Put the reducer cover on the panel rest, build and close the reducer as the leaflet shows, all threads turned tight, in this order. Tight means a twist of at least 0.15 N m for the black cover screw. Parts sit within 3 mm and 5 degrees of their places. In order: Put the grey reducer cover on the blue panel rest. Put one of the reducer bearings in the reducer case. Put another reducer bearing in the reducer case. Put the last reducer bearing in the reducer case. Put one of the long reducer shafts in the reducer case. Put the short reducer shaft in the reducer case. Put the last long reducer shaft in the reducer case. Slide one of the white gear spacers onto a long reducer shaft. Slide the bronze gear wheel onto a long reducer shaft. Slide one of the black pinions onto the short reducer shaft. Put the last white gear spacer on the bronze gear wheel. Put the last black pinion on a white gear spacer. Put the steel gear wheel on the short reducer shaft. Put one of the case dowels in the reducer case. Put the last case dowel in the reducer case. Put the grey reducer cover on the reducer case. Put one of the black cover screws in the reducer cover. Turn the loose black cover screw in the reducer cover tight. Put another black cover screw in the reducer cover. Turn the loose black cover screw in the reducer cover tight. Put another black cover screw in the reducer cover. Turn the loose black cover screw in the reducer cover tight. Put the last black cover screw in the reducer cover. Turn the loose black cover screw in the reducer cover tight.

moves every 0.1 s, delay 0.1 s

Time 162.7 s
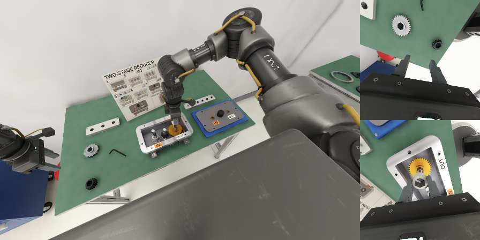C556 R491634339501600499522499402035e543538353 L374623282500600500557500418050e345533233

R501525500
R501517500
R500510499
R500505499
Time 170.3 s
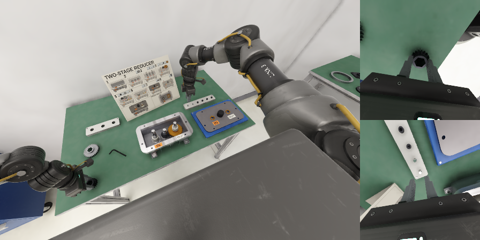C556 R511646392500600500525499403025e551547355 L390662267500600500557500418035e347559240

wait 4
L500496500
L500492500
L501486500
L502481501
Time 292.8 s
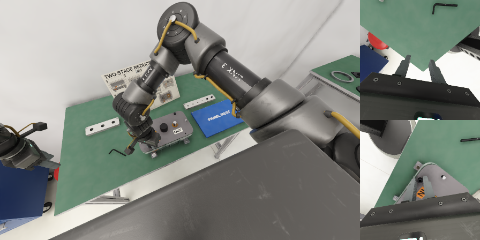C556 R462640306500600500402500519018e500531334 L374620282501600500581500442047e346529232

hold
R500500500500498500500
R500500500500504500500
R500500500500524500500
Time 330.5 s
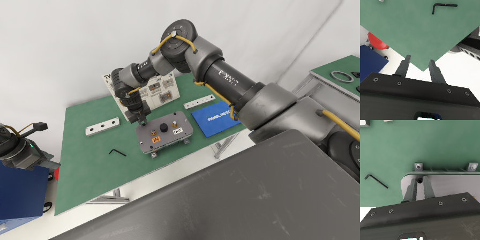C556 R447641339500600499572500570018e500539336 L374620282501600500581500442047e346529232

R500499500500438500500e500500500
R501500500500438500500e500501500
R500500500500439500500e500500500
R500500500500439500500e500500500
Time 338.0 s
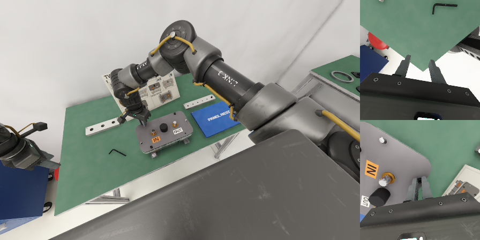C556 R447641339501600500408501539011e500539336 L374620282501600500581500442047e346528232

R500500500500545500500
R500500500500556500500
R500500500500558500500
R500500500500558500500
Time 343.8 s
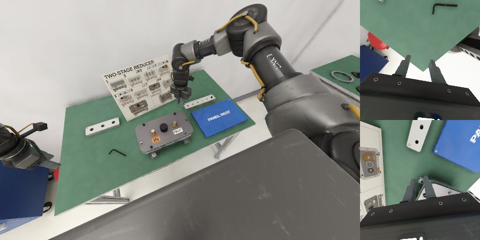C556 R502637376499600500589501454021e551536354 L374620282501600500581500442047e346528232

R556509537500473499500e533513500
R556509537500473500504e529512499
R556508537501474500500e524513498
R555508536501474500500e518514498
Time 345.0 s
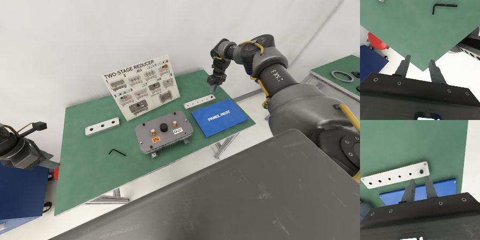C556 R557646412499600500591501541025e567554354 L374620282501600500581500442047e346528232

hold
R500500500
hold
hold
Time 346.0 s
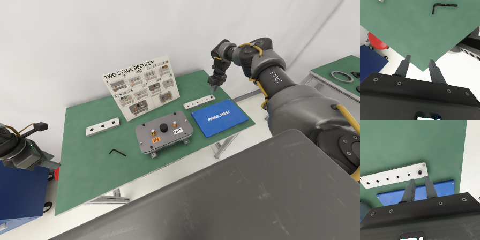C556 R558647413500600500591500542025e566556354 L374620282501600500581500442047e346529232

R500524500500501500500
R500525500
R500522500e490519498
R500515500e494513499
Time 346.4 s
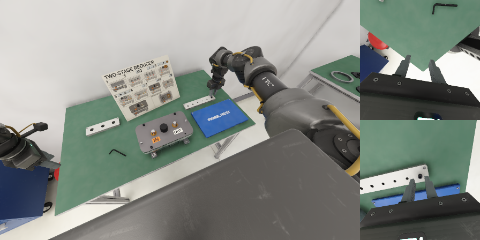C556 R558655412500600500591500541025e561563354 L374620282501600500581500442047e346529232

R500509500e496508499
R500503500e498504499
Re499502500
hold
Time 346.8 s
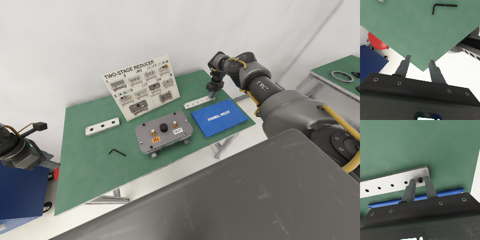C556 R557660412500600500591500541025e559567353 L374620282501600500581500442047e346529232

R500500501500500500475
hold
R500500500
hold
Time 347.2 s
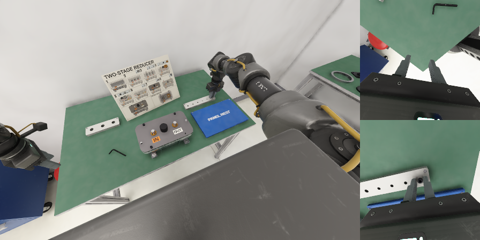C556 R558660413500600500591500541011e559567353 L374620282501600500581500442047e346529232

hold
hold
R500497500
R500493500
R500486499
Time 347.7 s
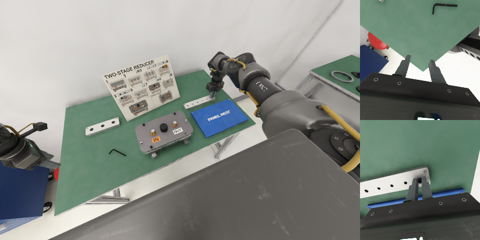C556 R558660412500600500591500541011e559567353 L374620282501600500581500442047e346529232

R500482498500499500500
R497477495500495500500
R494476490499491500500
R490476483499484500500
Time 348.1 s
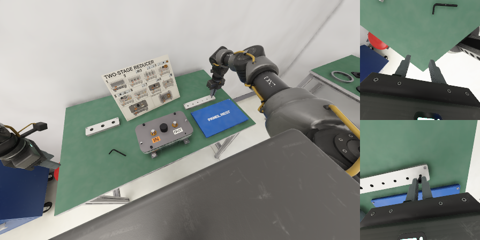C556 R557653412500600500590500544011e565560354 L374620282501600500581500442047e346529232

R487479477500478500500
R482483470500472500500e528471497
R479487465499467500500
R477490462499463500500
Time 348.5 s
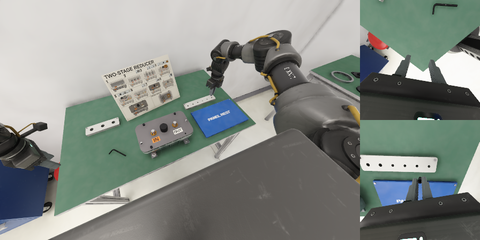C556 R552644403500600501574499568011e576548353 L374620282501600500581500442047e346529232

R477491461499462500500
R477491460499462500500
R477491461499463500500
R476491461499463500500
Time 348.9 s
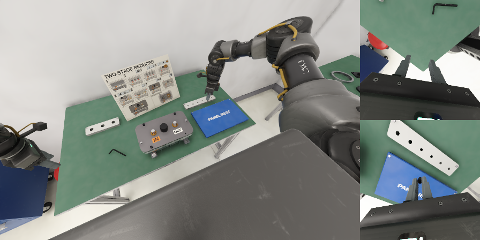C556 R543640388501600501529499596011e581540351 L374620282501600500581500442047e346528232

R476491461499462500500e502494499
R476491461499462500500
R477491461499462500500
R477491462499463500500
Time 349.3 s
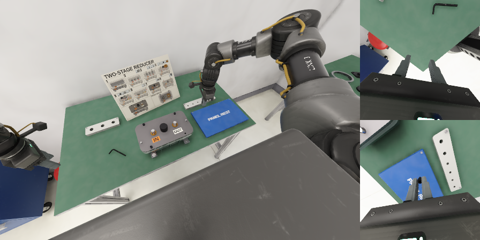C556 R533636371501600500476500597011e581537351 L374619282501600500581500442047e346528232

R477492461499463500500
R476491462500463500500
R476490461500462501500
R477491462499463500500e477488503
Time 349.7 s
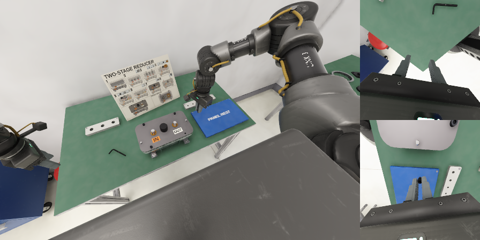C556 R523633356500600501429500571011e575533352 L374619282501600500581500442047e346528232

R477492461499463500500e470487502
R477492462499463500500e469490502
R477493463500464500500e468493501
R480497467500468500500e469497501
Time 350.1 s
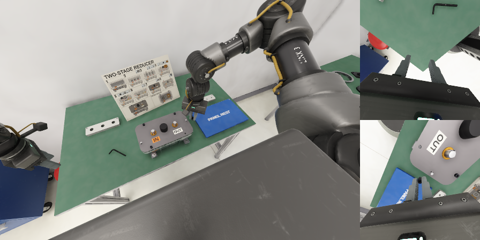C556 R515630342500600501405500531011e564529352 L374620282500600500581500442047e346529232

R483502471499473500500e470500500
R487505478499480500500
R491507485500485500500
R495507492500491500500
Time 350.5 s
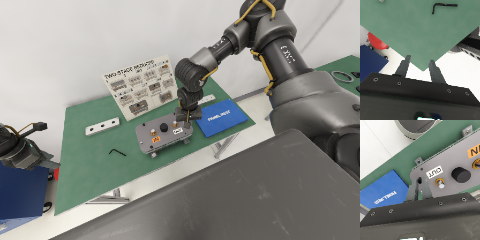C556 R507630328500600500401500485011e552528353 L374620282501600500581500442047e346529232

R498507496
R500505499500499501500
hold
R500500500500500500500
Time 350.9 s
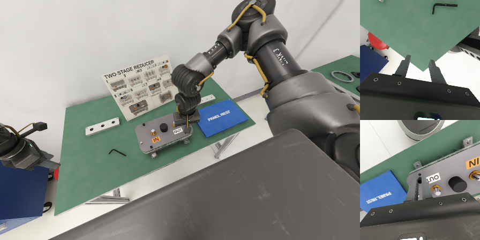C556 R505632326500600500403500477011e549531353 L374620282501600500581500442047e346528232

hold
hold
hold
hold
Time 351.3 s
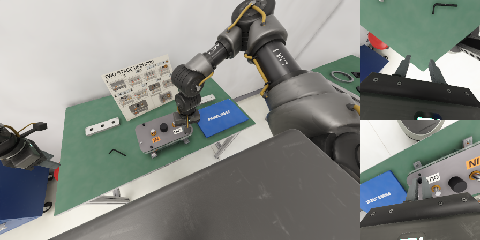C556 R505632326500600500403500477011e549531353 L374620282501600500581500442047e346528232

hold
R501502500
R501506500
R501511500
R501513500
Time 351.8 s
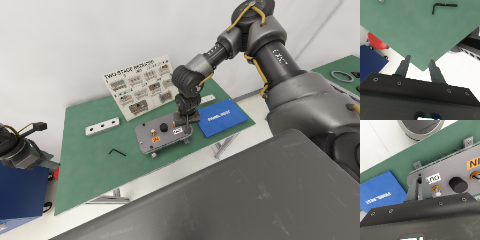C556 R505633326500600500403500477011e549532353 L374620282501600500581500442047e346528232

R501513500
R500512500
R500509499
R500505500
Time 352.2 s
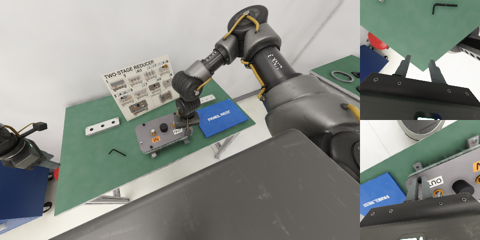C556 R505639326500600500403500477011e548536354 L374620282501600500581500442047e346529232

R500502500
R500501500
hold
hold
R500501500500524500500
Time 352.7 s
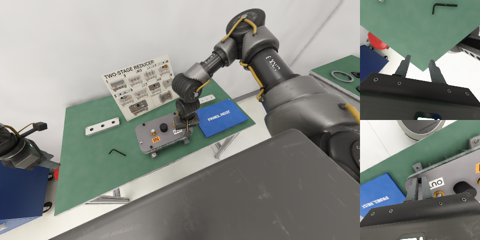C556 R505640326500600500403500477011e548538354 L374620282501600500581500442047e346529232

R500501500500548500500
R500501500500561500500e499500500
R500501500500562500500
R500501500500562500500
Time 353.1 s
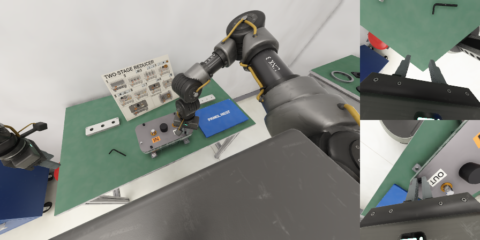C556 R505640326500600500405500530011e548538354 L374620282501600500581500442047e346529232

R500501500500561500500
R500501500500561500500
R500501500500562500500e503502501
R500501500500562500500
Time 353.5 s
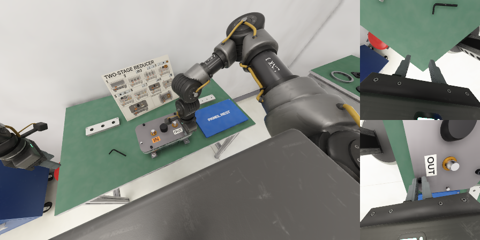C556 R505640326500600500461500592011e549540354 L374620282501600500581500442047e346529232

R500501500500562500500
R500501500500562500500e503503501
R500501500500561500500
R500501500500562500500
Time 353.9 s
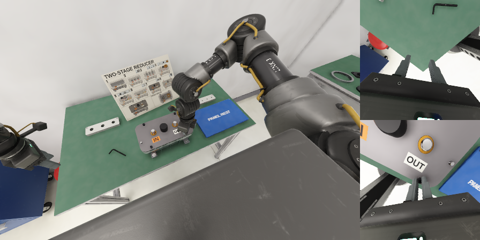C556 R505640326500600500546500589011e550540354 L374619282501600500581500442047e346528232

R500501500500562500500e500502500
R500501500500561500500
R500501500500561500500
R500501500500562500500
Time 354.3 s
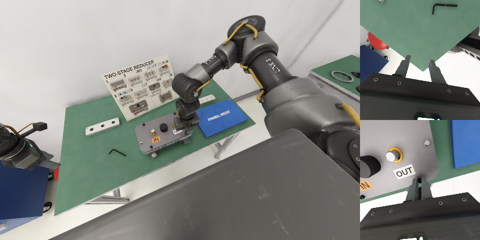C556 R505640326500600500598500522011e550542354 L374620282501600500581500442047e346529232

R500501500500562500500e500502500
R500501500500562500500
R500501500500561500500
R500501500500562500500e500503500
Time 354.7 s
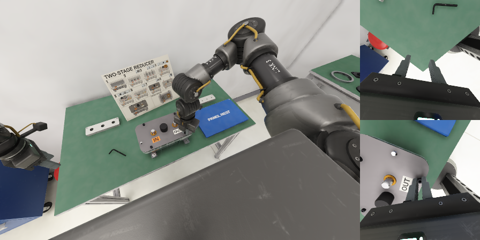C556 R505640326500600500579500439011e550543355 L374620282501600500581500442047e346529232

R500501500500562500500
R500501500500562500500
R500501500500562500500e500503500
R500501500500561500500
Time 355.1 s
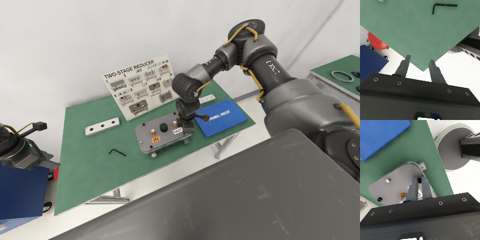C556 R505640326500600500504500400011e551544355 L374619282501600500581500442047e346528232

R500501500500557500510
R500501500500538500507
R500501500500515500500
hold
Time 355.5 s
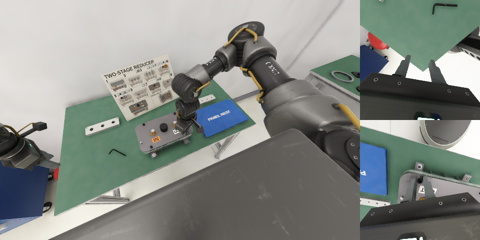C556 R505640326500600500435500424021e551545355 L374619282501600500581500442047e346528232

R500499500500496500500
R500499500500475500500e499496500
R500500500500453500500
R500500500500440500500
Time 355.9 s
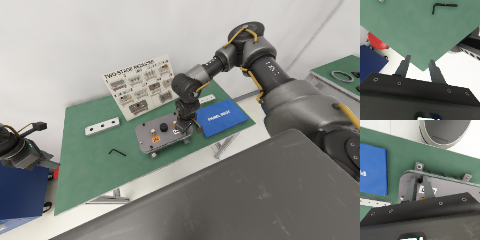C556 R505640326500600500443500418018e551545355 L374620282501600500581500442047e346528232

R500500500500439500500e499496500
R500499500500438500500
R500500500500438500500
R500500499500439500500
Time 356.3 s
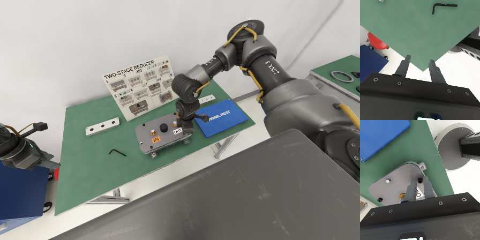C556 R505641326500600500514500401018e550544354 L374620281501600500581500442047e346529232

R500500500500439500500e499495500
R500500500500438500500
R500500500500439500500
R500500499500438500500
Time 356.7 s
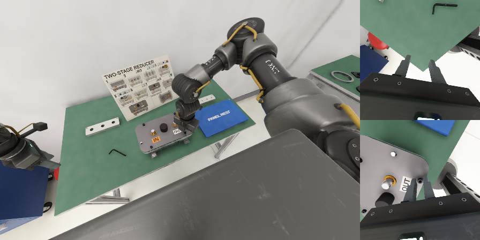C556 R505641326500600500590500456018e550542354 L374620282501600500581500442047e346529232

R501500500500438500500e500496500
R501499500500438500500
R500499500500439500500
R500499500500439500500
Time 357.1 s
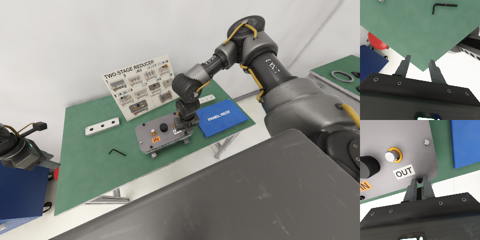C556 R505640326500600500591500542018e550541354 L374619282501600500581500442047e346528232

R500500500500438500500e499496500
R500500500500438500500
R500500500500438500500
R500500500499439500500e500496500
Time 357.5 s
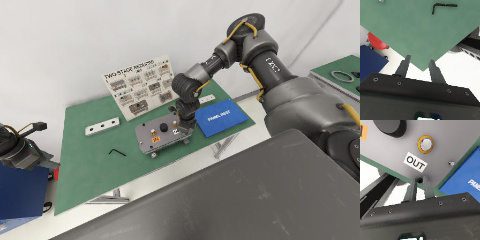C556 R505640326500600500527500596018e549540354 L374620282501600500581500442047e346528232

R500500500499440500500
R500500500500439500500
R501500500500438500500
R501499500500439500500e500497500
